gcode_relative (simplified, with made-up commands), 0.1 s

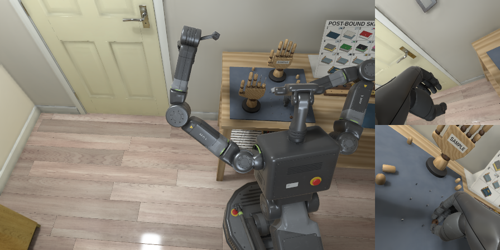R 447 -127 805, 0 0 -100, 88 -47 0, 8, tips 14 34 125, 21 57 126, 4 58 127, -13 70 121, -28 71 109. L 567 353 1101, 0 0 -100, -100 0 0, 29, tips 15 -25 124, 21 -69 125, 4 -69 125, -12 -70 122, -28 -72 109. Base. Camera -347 490 1917, 56 -6 -83, -16 -99 -4

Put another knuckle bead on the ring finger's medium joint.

T1 G91 G1 X0.0 Y0.0 Z0.0 A0.0 B0.0 C0.0 S0.0
